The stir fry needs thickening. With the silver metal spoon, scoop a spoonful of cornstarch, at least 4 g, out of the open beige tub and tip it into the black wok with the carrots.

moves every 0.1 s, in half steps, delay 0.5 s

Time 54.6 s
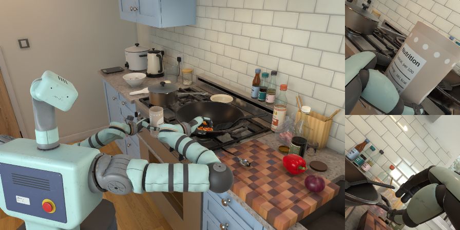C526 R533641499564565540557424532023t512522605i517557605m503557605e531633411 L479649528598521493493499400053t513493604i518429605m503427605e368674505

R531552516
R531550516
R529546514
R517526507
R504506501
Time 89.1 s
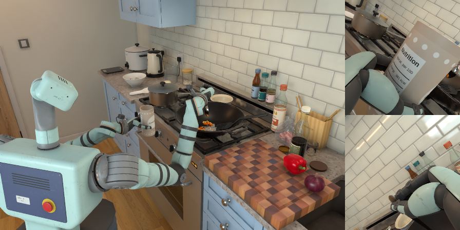C526 R533609549480501598597489520000t513535604i518544606m506545605e497672465 L468647527598521497497498400052t512493604i518429605m504427605e360673509

Rm502494497
hold
Rm501492496
hold
hold
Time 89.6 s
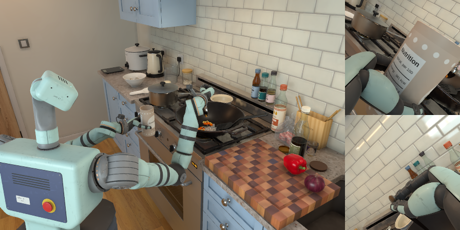C526 R533609549480501598597489520000t514535605i518544606m502545605e497672465 L468647527598521497497498400052t512493604i518429605m504427605e360673509

hold
hold
hold
hold
hold
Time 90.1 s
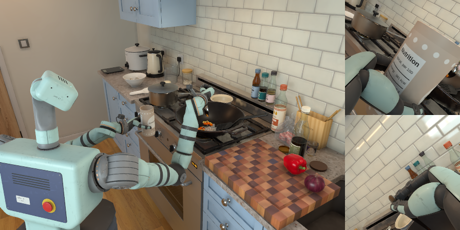C526 R533609549480501598597489520000t513535605i518544606m503545605e497672465 L468647527598521497497498400052t512493604i518429605m504427605e360673509

hold
hold
hold
hold
hold
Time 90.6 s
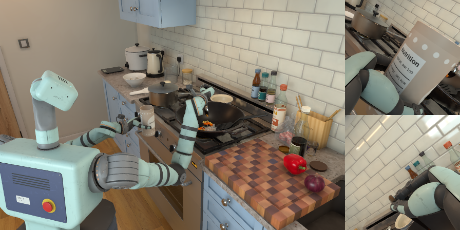C526 R533609549480501598597489520000t513535605i518544606m503545605e497672465 L468647527598521497497498400052t512493604i518429605m504427605e360673509

hold
hold
Rt505530484
hold
hold
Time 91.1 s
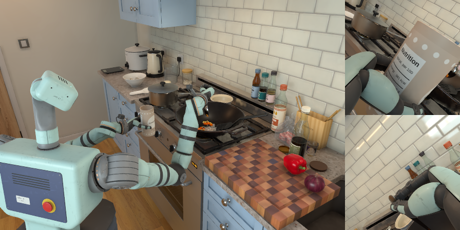C526 R533609549480501598597489520000t513535605i518544606m503545605e497672465 L468647527598521497497498400052t512493604i518429605m504427605e360673509

hold
hold
hold
hold
hold
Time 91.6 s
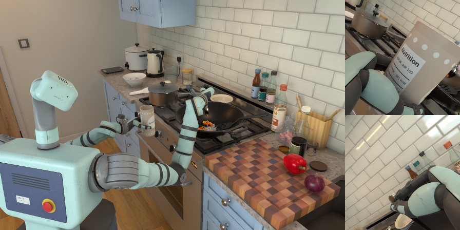C526 R533609549480501598597489520000t513535605i518544606m503545605e497672465 L468646527598521497497498400052t512493604i518429605m504427605e360673509

hold
hold
hold
hold
hold
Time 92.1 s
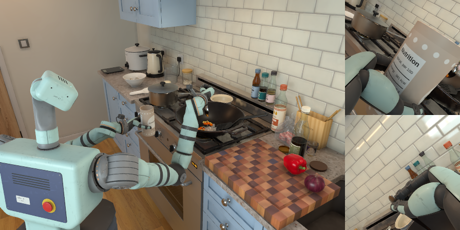C526 R533609549480501598597489520000t513535605i518544606m503545605e497672465 L468647527598521497497498400052t512493604i518429605m504427605e360673509

hold
Rm501491495
hold
hold
hold
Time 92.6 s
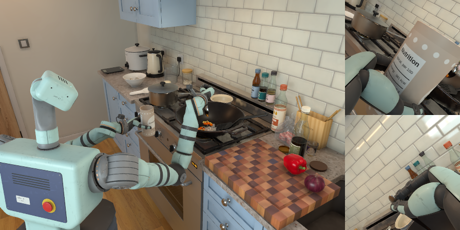C526 R533609549480501598597489520000t513535605i518544606m503545605e497672465 L468647527598521497497498400052t512493604i518429605m504427605e360673509

hold
hold
hold
R499488479491506489500
R502482461482512477500
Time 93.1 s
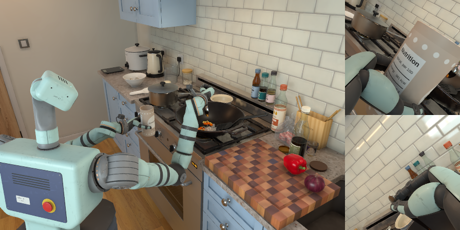C526 R533609549480501598597489520000t513535605i518544606m504545605e497672465 L468647527598521497497498400052t512493604i518429605m504427605e360673509

R504480455479514474500
R504480455479514474500
R503480457479514474500
R503480457479514474500
R503480457479514474500
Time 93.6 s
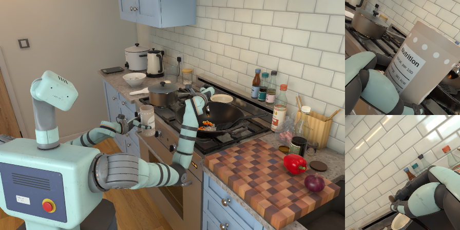C526 R534608547483506598597484518000t513535605i518544606m504545605e497672465 L468647528598521497497498400052t512493604i518429605m504427605e360673509

R503482457479514474500
R501488458479514474500
R499498458479514474500
R495516458479514474500
R492530460479514474500e514520456
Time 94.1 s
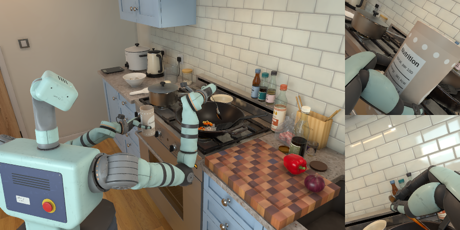C526 R536605535501528596593464510000t513535605i518544606m504545605e504669461 L468647527598521497497498400052t512493604i518429605m504427605e360673509

R491542462478514476500e512526449
R489548461478514476500
R489552461477514474500
R489554461477514474500
R489552461479514474500
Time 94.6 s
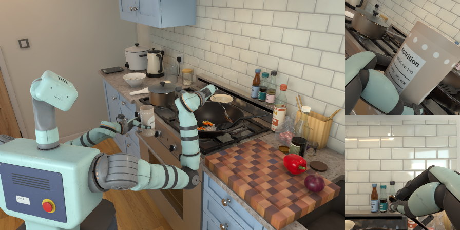C526 R537607523523544587582444507000t513535605i518544606m504545605e509668455 L468647527598521497497498400052t512493604i518429605m504427605e360673509

R489552461478514476500
R489552461478514476500e503518434
R489554463479514474500e504514430
R489554463479514474500e499514432
R491554463478514476500e496510434
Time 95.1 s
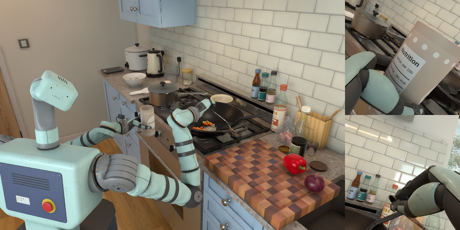C526 R536622512546553572568427511000t514535605i518544606m504544605e511677439 L468647527598521497497498400052t512493604i518429605m504427605e360673509

R495558469480512479500e496506436
R499562479483510482500e496504442
R506568494485506487500e496502455
R515572507488502492500e496500467
R520568515493500496500e497500482
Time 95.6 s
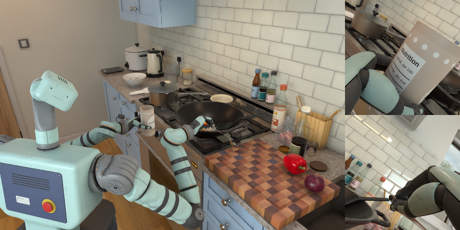C526 R535638501567552553550416519000t514535605i518544606m504544605e511683421 L468646527598521497497498400052t512493604i518429605m504427605e360673509

R521558519t504530484i497475485e500500494
R517544518
R512532514502500501500
R504524508505500504500
R497518503507500504500
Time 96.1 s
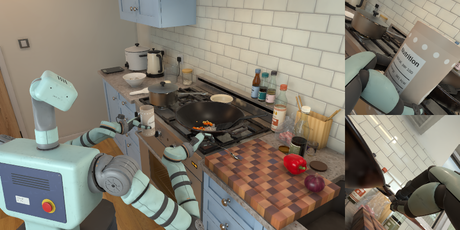C526 R537657499577549542540413528000t514535605i518544606m504544605e509684406 L468647527598521497497498400052t512493604i518429605m504427605e360673509

R496508501
hold
hold
hold
hold
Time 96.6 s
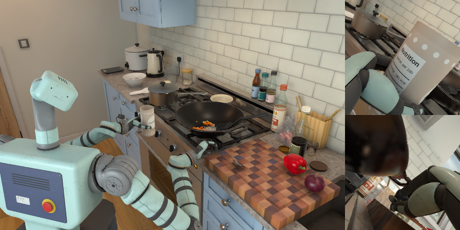C526 R541669503576549543541413526000t513535605i518543606m504544605e508685405 L468646527598521497497498400052t512493604i518429605m504427605e360673509

R501496498
hold
hold
hold
R496496499502500501500
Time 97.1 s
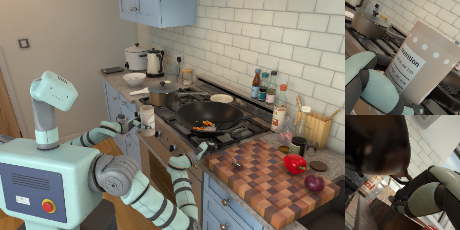C526 R541669503576549543542413525000t513535605i518543606m504545605e507686405 L468647527598521497497498400052t512493604i518429605m504427605e360673509

hold
hold
hold
hold
hold
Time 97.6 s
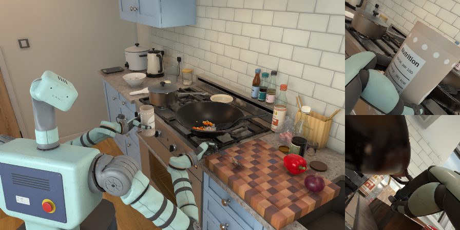C526 R542670503576549544542413525000t513535605i518543606m504545605e507686405 L468646527598521497497498400052t512493604i518429605m504427605e360673509

hold
hold
hold
hold
hold
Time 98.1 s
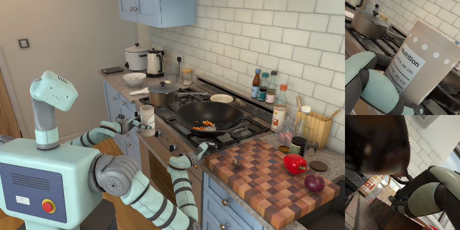C526 R541670503576549544542413524000t513535605i518543606m504545605e507686405 L468646527598521497497498400052t512493604i518429605m504427605e360673509

hold
hold
hold
hold
hold
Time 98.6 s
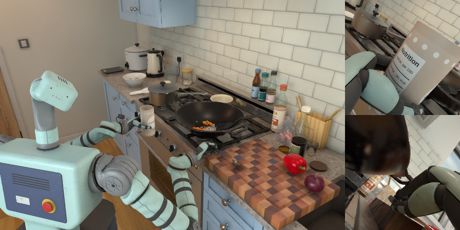C526 R541670503576549544542413524000t513535605i518543606m504545605e507686405 L468646527598521497497498400052t512493604i518429605m504427605e360673509

hold
hold
hold
hold
hold
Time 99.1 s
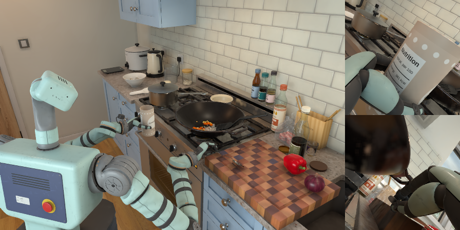C526 R541670503576549544542413524000t513535605i518543606m504545605e507686405 L468646527598521497497498400052t512493604i518429605m504427605e360673509

hold
hold
hold
hold
hold
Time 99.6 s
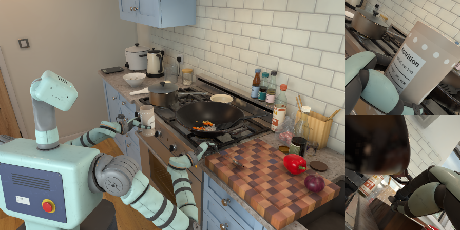C526 R541670503576549544542413524000t513535605i518543606m504545605e507686405 L468646527598521497497498400052t512493604i518429605m504427605e360673509

hold
hold
hold
hold
hold
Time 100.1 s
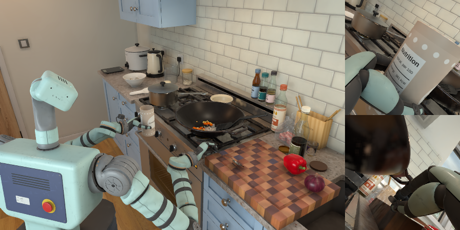C526 R541670503576549544542413524000t513535605i518543606m504545605e507686405 L468646527598521497497498400052t512493604i518429605m504427605e360673509

hold
hold
hold
hold
hold
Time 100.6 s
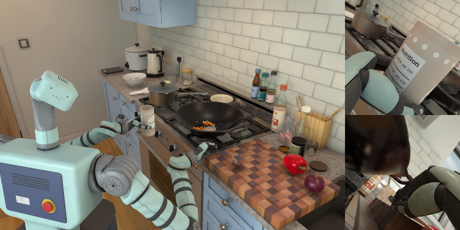C526 R541670503576549544542413524000t513535605i518543606m504545605e507686405 L468646527598521497497498400052t512493604i518429605m504427605e360673509

hold
hold
Rt506531483i497476486m500491495
hold
hold
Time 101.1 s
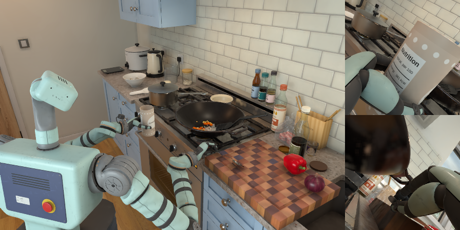C526 R541670503576549544542413524000t513535605i518543606m504545605e507686405 L468646527598521497497498400052t512493604i518429605m504427605e360673509

hold
hold
hold
hold
hold
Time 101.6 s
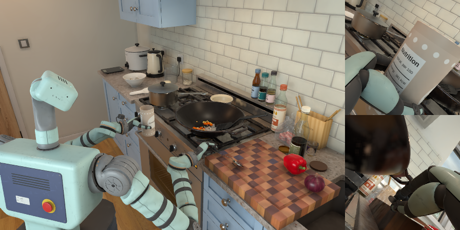C526 R541670503576549544542413524000t513535605i518543606m503545605e507686405 L468646527598521497497498400052t512493604i518429605m504427605e360673509

hold
hold
hold
hold
hold
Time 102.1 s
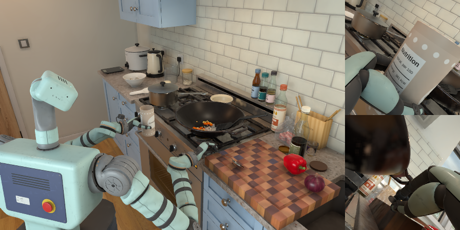C526 R541670503576549544542413524000t513535605i518543606m502545605e507686405 L468646527598521497497498400052t512493604i518429605m504427605e360673509

hold
hold
hold
hold
hold
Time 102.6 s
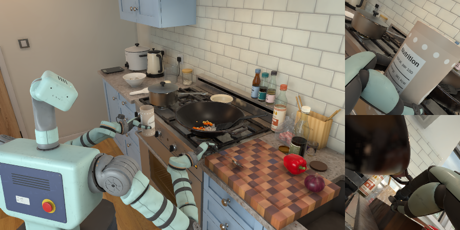C526 R541670503576549544542413524000t513535605i518543606m502545605e507686405 L468646527598521497497498400052t512493604i518429605m504427605e360673509

hold
hold
hold
hold
Rt504524489i498481491m501494497
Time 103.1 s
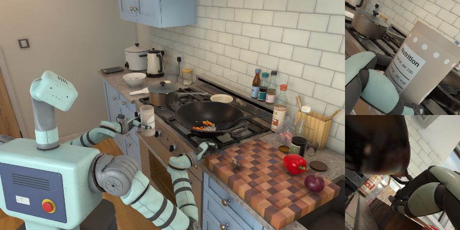C526 R541670503576549544542413524000t513535605i518543606m502545605e507686405 L468646527598521497497498400052t512493604i518429605m504427605e360673509

Rt501508497i499493497m500498499
Rt500499500i500501500m500501500
Rt500499500m500501500
Rt500499500i500502500m500502500
Rt500498500i500502500m500502500
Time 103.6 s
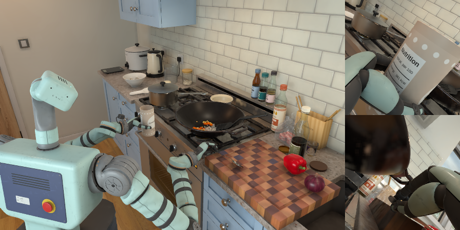C526 R541670503576549544542413524000t513535605i518543606m502545605e507686405 L468646527598521497497498400052t512493604i518429605m504427605e360673509

Rt500495499i500506499m500506499
Rt500489499i500512499m500510500
Ri500510499m501509500
Rt500493500i500507500
Rt500498500
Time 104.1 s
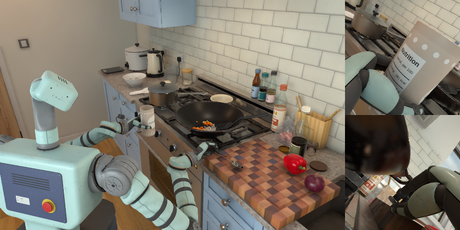C526 R541670503576549544542413524002t513532605i518546606m502547605e507686405 L468646527598521497497498400052t512493604i518429605m504427605e360673509

hold
hold
hold
hold
R482482490t500497500i500503500m500503500
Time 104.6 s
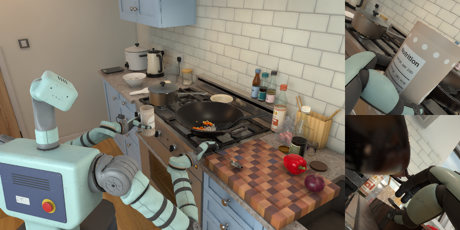C526 R541670503576549544542413524023t512521604i518557605m503557605e507686405 L468646527598521497497498400052t512493604i518429605m504427605e360673509

R468468481t500491500i500509500m500509500
R461450477t500486500i500514500m500514500e499500502
R461434477t500482500i500517500m500517500e505498512
R467426485499496504500t500481500i500518500m500518500e507498523
R477426495498492508500t500483500i500517500m500519500e510494535
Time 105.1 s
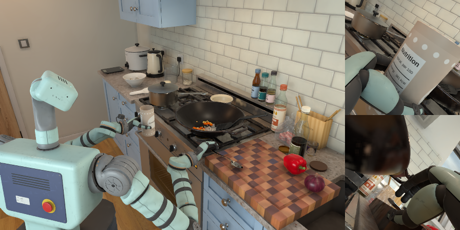C526 R541669503576549544542413524023t513522604i518557605m503557605e507686405 L468647527598521497497498400052t512493604i518429605m504427605e360673509

R491436508496486513500t500486499i500512499m500514500e517486539
R503446522494480519500i500507499e524478542
R512452529493476523500t500496499i500503499e529470541
R515456532494476525500e529466539
R516458535493474527500e530460537
